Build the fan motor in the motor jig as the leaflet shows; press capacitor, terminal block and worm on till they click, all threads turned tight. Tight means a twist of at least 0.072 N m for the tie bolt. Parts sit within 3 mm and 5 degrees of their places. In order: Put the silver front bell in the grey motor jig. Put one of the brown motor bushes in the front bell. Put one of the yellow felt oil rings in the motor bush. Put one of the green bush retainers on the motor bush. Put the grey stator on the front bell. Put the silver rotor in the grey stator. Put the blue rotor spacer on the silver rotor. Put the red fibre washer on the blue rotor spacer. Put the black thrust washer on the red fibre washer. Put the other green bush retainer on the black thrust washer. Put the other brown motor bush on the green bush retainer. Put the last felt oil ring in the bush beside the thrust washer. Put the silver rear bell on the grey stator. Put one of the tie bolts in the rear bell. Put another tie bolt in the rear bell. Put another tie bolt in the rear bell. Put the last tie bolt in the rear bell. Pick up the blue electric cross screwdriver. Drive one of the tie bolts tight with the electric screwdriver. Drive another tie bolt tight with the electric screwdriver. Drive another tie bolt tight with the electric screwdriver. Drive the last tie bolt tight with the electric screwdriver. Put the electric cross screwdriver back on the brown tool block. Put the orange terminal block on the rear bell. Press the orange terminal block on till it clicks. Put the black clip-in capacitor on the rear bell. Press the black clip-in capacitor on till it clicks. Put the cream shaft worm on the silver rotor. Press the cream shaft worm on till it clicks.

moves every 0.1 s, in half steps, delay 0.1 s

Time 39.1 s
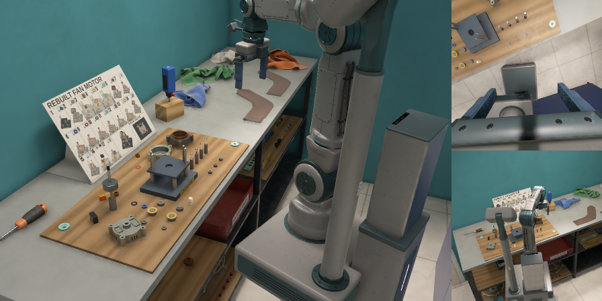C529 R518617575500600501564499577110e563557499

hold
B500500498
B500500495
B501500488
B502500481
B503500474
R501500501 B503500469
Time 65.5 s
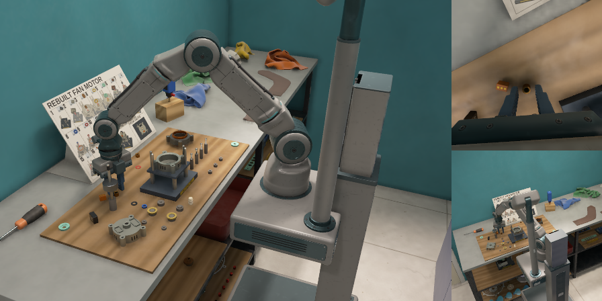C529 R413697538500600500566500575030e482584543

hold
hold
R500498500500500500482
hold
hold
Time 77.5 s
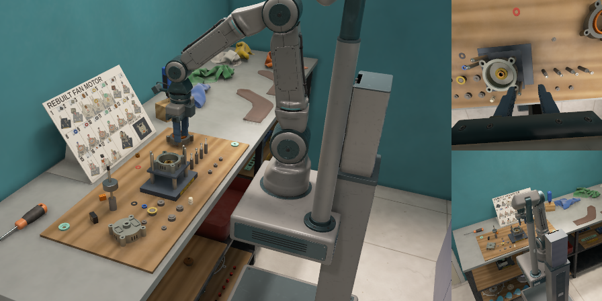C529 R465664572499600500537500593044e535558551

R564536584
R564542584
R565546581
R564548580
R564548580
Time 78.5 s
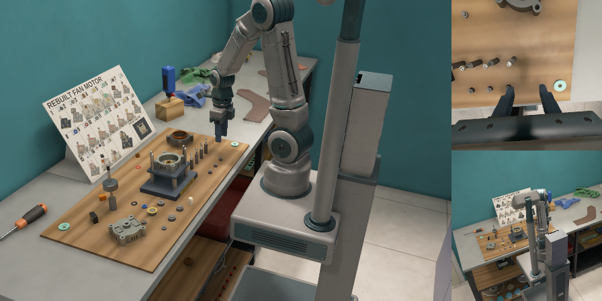C529 R497686613500600500536500593044e530560564

R559542573
R547534559
R530522537
R513512518500500500500
hold
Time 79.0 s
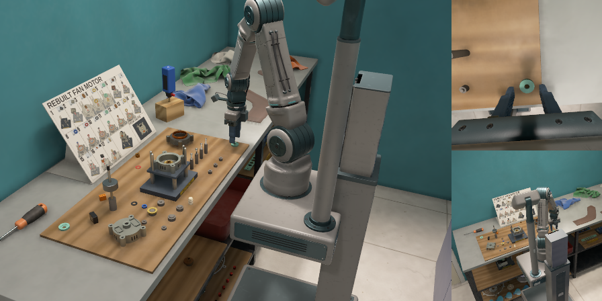C529 R508694627500600500536500593044e525565578

R500500500
hold
R499502498
R501514497
R500526496
R501528497
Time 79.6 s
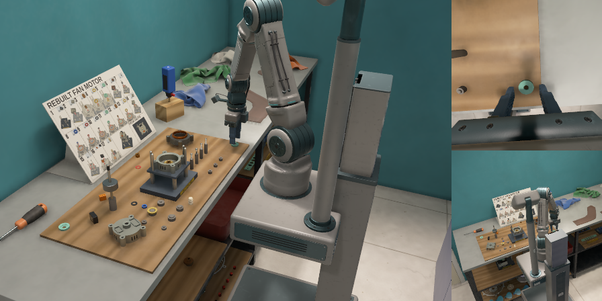C529 R509696627500600500536500593044e524565579

R499518498
hold
hold
R500500500
R500500500500500500482
hold
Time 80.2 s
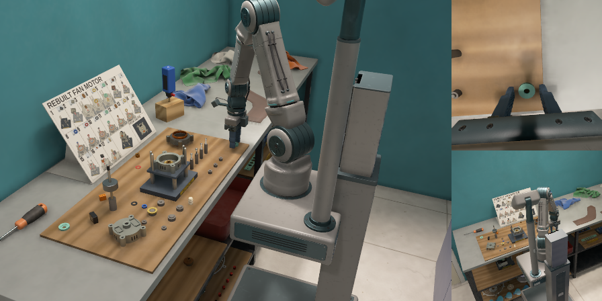C529 R508700627500600500536500593044e523567582

hold
R500500500500500500497
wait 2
R495480494
R487460484
R470450463
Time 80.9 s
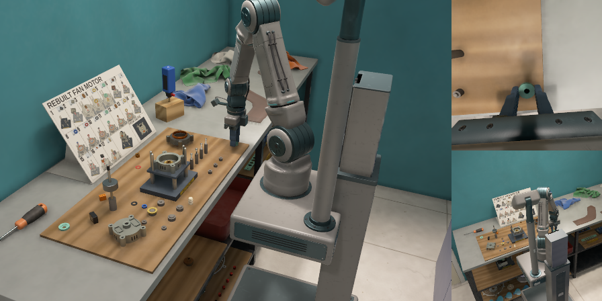C529 R508697626500600500536500593027e523566581

R457456445
R445456431
R439454423
R437452418
R435454419
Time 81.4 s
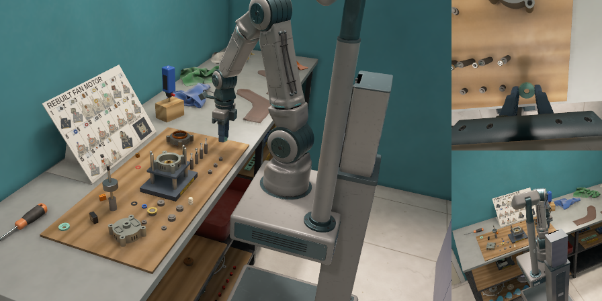C529 R496686611500600500536500593027e528561566

R436452420
R436452420
R436452420500500500500
R435454419
R433454419
